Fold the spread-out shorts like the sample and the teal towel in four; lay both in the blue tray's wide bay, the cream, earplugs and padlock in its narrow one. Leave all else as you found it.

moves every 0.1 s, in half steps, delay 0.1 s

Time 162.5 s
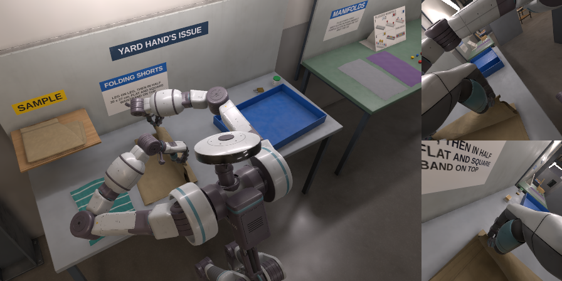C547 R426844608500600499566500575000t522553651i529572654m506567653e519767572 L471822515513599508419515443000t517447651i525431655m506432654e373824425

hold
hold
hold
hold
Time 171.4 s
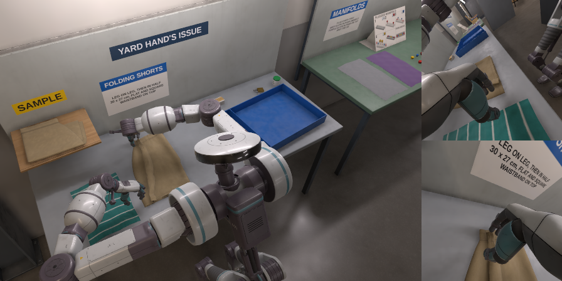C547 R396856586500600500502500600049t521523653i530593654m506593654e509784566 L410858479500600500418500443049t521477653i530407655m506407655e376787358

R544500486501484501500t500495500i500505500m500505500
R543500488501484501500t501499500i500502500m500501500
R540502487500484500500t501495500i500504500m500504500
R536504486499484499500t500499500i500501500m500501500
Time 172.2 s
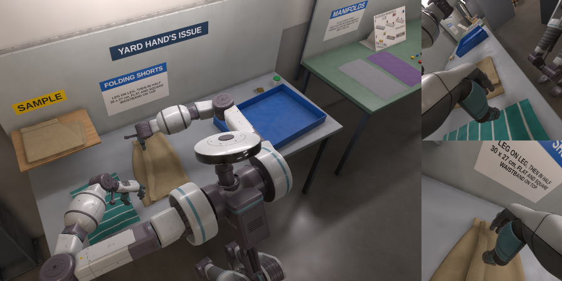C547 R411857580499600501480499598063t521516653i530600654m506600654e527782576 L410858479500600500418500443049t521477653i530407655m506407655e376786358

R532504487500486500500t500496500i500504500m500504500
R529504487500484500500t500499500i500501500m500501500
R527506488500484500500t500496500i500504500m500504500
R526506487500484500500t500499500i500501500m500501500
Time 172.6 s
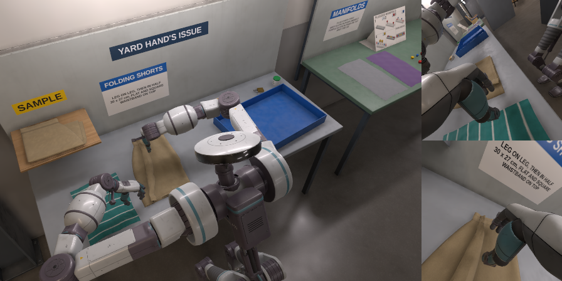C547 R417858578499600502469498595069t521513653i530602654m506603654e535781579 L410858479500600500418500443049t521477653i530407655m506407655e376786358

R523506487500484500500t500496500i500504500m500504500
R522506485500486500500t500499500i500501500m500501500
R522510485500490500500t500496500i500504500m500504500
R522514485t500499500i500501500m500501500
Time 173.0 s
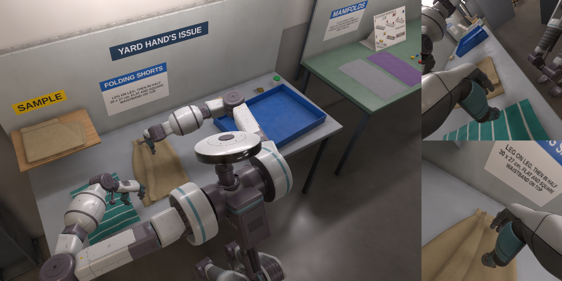C547 R422859575498600502459497591075t521511653i530605654m506606654e541781581 L410858479500600500418500443049t521477653i530407655m506407655e376786358

R520520484t500496500i500504500m500504500
R520524487t500499500i500501500m500501500
R518526487t500496500i500504500m500504500
R516526488t500499500i500501500m500501500
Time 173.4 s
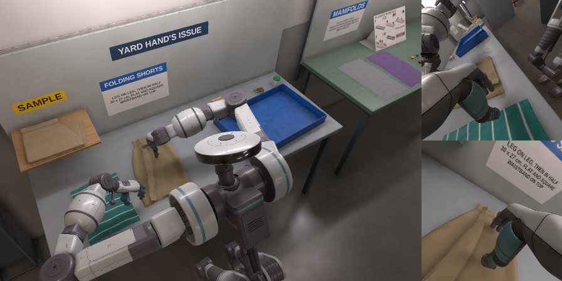C547 R426863572498600502458497591080t521508653i530608655m505609654e544782582 L410858479500600500418500443049t521477653i530407655m506407655e376787358

R512522489t500496500i500504500m500504500
R507520490t500493500i499506500m500506500
R498514489t500490500i499509500m500509500
R489512485t500491500i500508500m500508500
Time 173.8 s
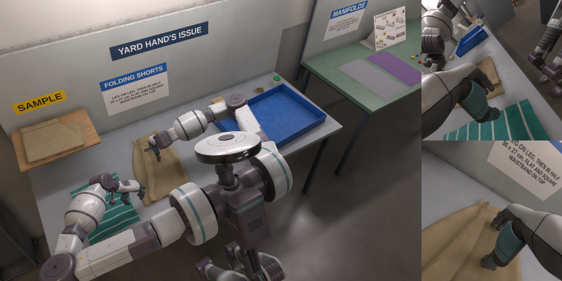C547 R428868570498600502459497591091t521502653i530614655m505614654e546785582 L410858479500600500418500443049t521477653i530407655m506407655e376787358

R481508482
R478506479
R484502485i500501500
hold
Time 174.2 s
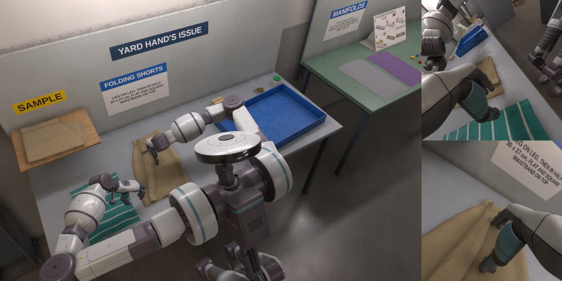C547 R425869566498600502459498591105t521495653i530620655m505620654e542786581 L410858479500600500418500443049t521477653i530407655m506407655e376787358

hold
hold
hold
R497502497
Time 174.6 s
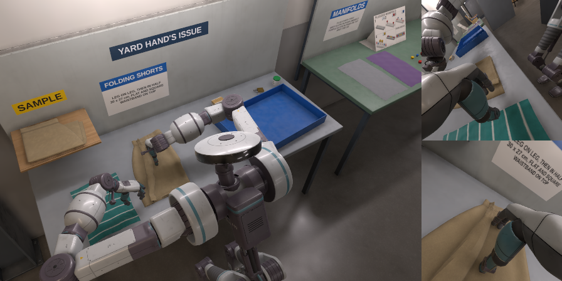C547 R424869566498600502459497591105t521495653i530621655m505621654e541787581 L410858479500600500418500443049t521477653i530407655m506407655e376787358

R493502495
R492504494
R492502494
R489504491
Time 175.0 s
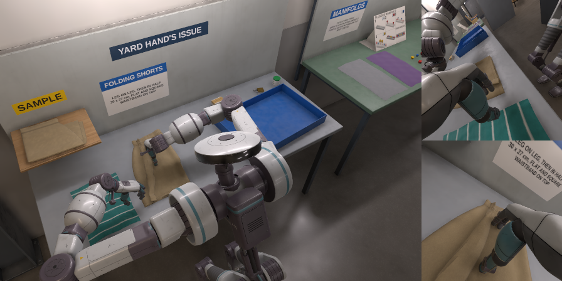C547 R423870565498600502459498591105t521495653i530621655m505621654e539787580 L410858479500600500418500443049t521477653i530407655m506407655e376787358

R488502490500500497500
R486502488t501500500
R485500487500500500500
R484500485
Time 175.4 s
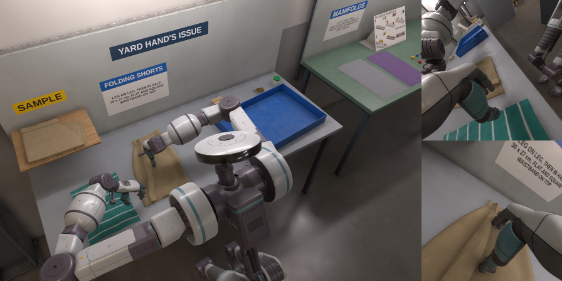C547 R421870563500600502458498591105t521495653i530621655m505621654e536787579 L410858479500600500418500443049t521477653i530407655m506407655e376787358

R482500484
R481500482
R480500481
R478500482m501500500
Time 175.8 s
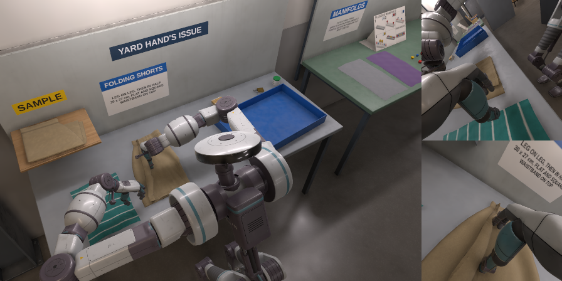C547 R417870560499600502459498591105t521495653i530621655m505621654e532788578 L410858479500600500418500443049t521477653i530407655m506407655e376787358

R478500482
R481500482
R482500484
R481500485
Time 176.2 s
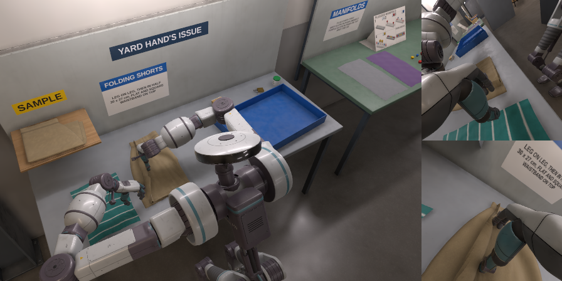C547 R413870556499600502459498591106t521495653i530621655m506621654e528788576 L410858479500600500418500443049t521477653i530407655m506407655e376787358

R481500485
R484500485
R486500488
hold
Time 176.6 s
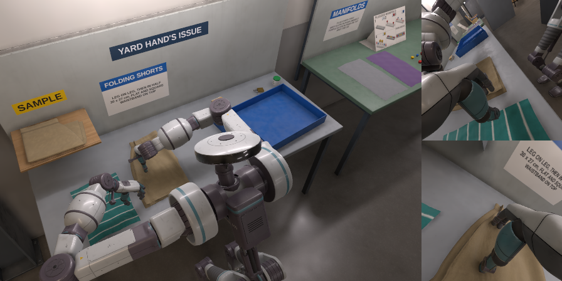C547 R410870554499600502459498591105t521495653i530621655m506621654e524789574 L410858479500600500418500443049t521477653i530407655m506407655e376787358

hold
hold
hold
R500490500t500501500i500499500
R500480500t500502500i500498500m500498500
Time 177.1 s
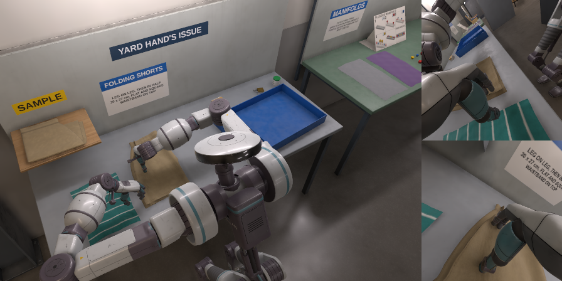C547 R409870553499600502459498591106t522495653i530621655m506621654e523789574 L410858479500600500418500443049t521477653i530407655m506407655e376787358

R500470503t500505501i500497501
R501470504t500510501i500494501m500496500
R504470507t500501500i500499500m500499500
R505474509t500502500i500499500m500499500
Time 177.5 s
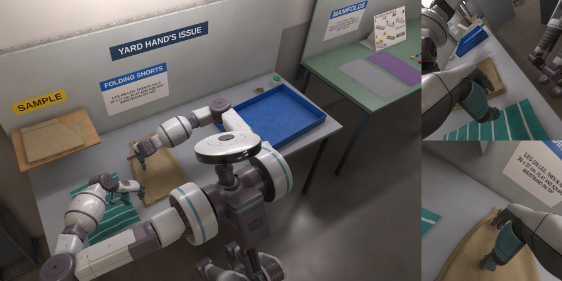C547 R409864554499600502459498591095t522502654i530616655m506618654e523786574 L410858479500600500418500443049t521477653i530407655m506407655e376787358

R505478514500498500500t500512500i500493500m500495500
R503482521500496500500t500501499i500499499m500497500
R506484533500494500500t500502499i500498499m500495500
R505486544499494499500t500499499i500498499m499495500
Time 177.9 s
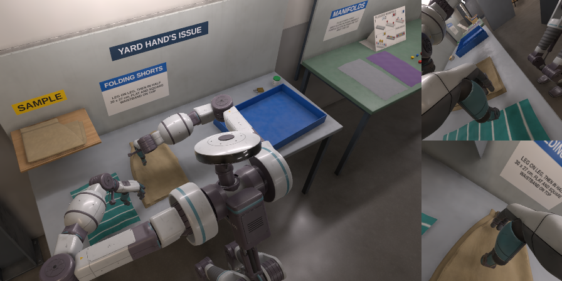C547 R410860557499600502457498590087t522507654i530613655m506614654e526783575 L410858479500600500418500443049t521477653i530407655m506407655e376787358

R508486556499494499500t500504500i500495500
R507488561499494499500t500506500i500494500m500494500
R507490564499494499500t500506500i500494500m500495500
R506492563497492500500i500493500m500494500
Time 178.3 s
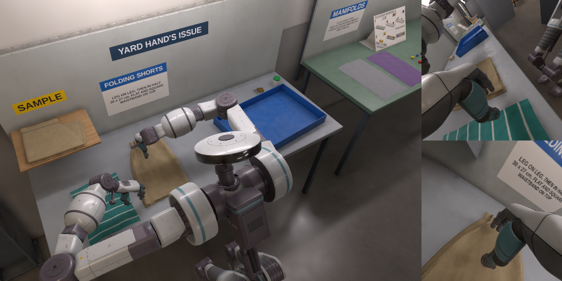C547 R411857568500600501453499588078t522510653i530608654m506608654e531781578 L410858479500600500418500443049t521477653i530407655m506407655e376786358

R502494558t500504500i500494500m500495500
R501498551500496500500t500505500i500494500m500494500
R497500544i500495500m500495500
R497502541t500504500i500495500m500495500
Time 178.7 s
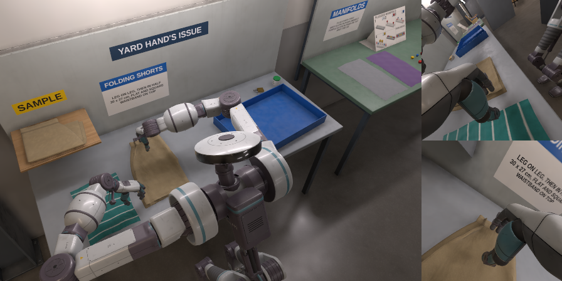C547 R412856579500600500450500586065t522515653i530600654m506601654e536780579 L410858479500600500418500443049t521477653i530407655m506407655e376786358

R496502537t500504500i500495500m500495500
R497504532t500505500i500495500m500495500
R495504529i500495500m500495500
R495506527t500503500i500495500m500495500
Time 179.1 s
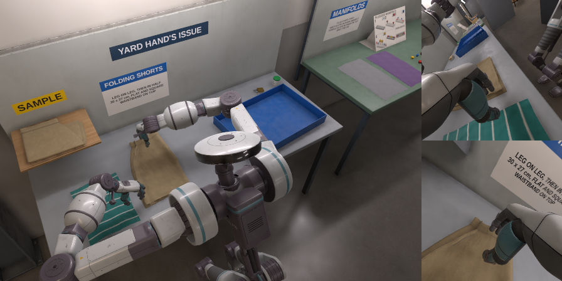C547 R411857586500600500450500586055t522520653i530594654m506595654e537781580 L410858479500600500418500443049t521477653i530407655m506407655e376787358

R493506522t500503500i500496500m500495500
R495506521t500503500i500496500m500495500
R495506518t500504500i500496500m500495500
R495506515t500504500m500497500
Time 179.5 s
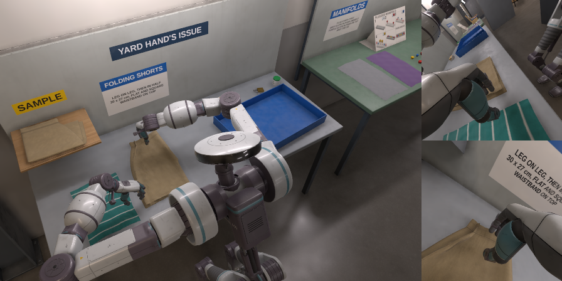C547 R410858591500600500450500586045t522523653i530589654m506589654e536782580 L410858479500600500418500443049t521477653i530407655m506407655e376787358

R497506508t500504500
Rt499504500
Rt500506499i500496499m500498499
R500498500t499500500i500500501m500499500
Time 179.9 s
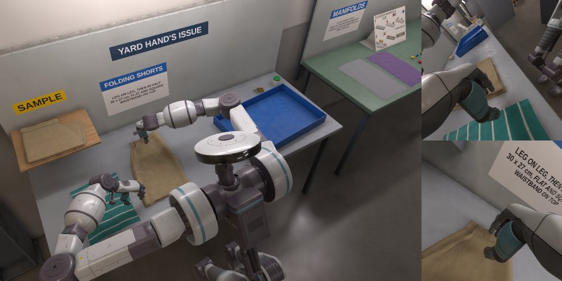C547 R409859592500600500450500586039t521528653i530587654m506587654e536782579 L410858479500600500418500443049t521477653i530407655m506407655e376787358

Rt500501500i500499500
Rt500499501i500502501m500501501
R500502500i500501500m500501500
R497508500500504500500
R494514500500510500500
